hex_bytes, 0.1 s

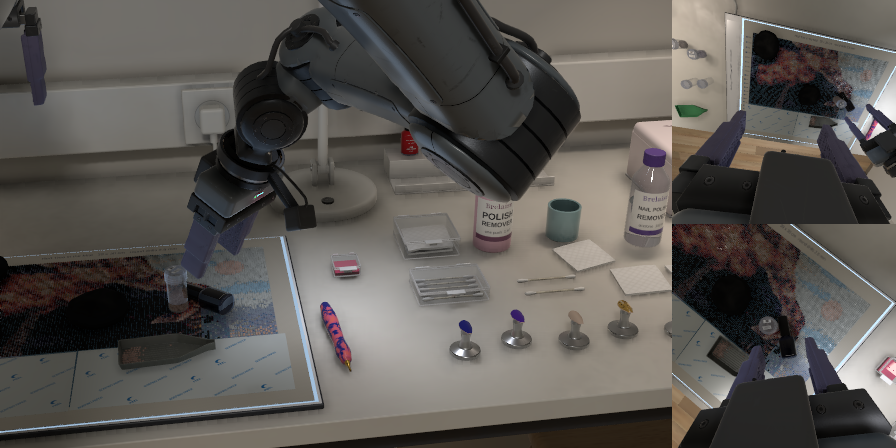R -141 520 956, -35 91 23, 54 0 84, 53. L -364 333 959, 0 100 0, 99 0 15, 94. Base. Camera 607, 0 45 89, 100 1 0

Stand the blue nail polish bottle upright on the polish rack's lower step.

7F580781B8008008006F1800800800800800800000800800800
